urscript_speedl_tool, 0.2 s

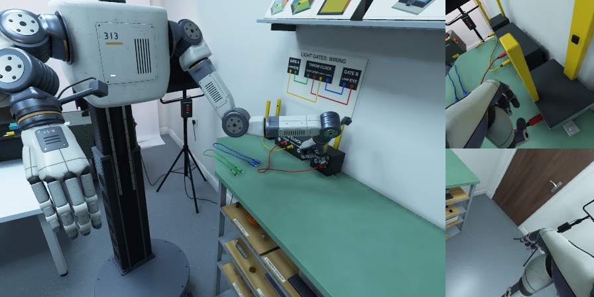R -228 285 338, 0 100 0, 67 0 -75, 96, tips 15 -12 123, 21 106 124, 4 106 125, -13 107 122, -28 104 102. L 404 489 896, 29 96 -2, 41 -14 -90, 10, tips 16 -29 106, 17 -65 108, 7 -43 69, -10 -40 60, -22 -40 56. Base. Camera 546, 2 45 90, 100 -5 0

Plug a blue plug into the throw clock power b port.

speedl(in_tool([0.000, 0.000, 0.000, 0.00, 0.00, 0.00]), a=5) # right
rq_move(0) # right
set_thumb([0.000, 0.000, 0.000]) # right
set_index([0.000, 0.000, 0.000]) # right
set_middle([0.000, 0.000, 0.000]) # right
set_ring([0.000, 0.000, 0.000]) # right
set_little([0.000, 0.000, 0.000]) # right
speedl(in_tool([-0.175, -0.125, -0.081, -0.17, -0.07, 1.02]), a=5) # left
rq_move(228) # left
set_thumb([0.000, 0.000, 0.000]) # left
set_index([0.000, 0.000, 0.000]) # left
set_middle([0.000, 0.001, 0.015]) # left
set_ring([-0.002, -0.002, 0.006]) # left
set_little([0.000, 0.000, 0.000]) # left
set_base([0.000, -0.002, 0.00])
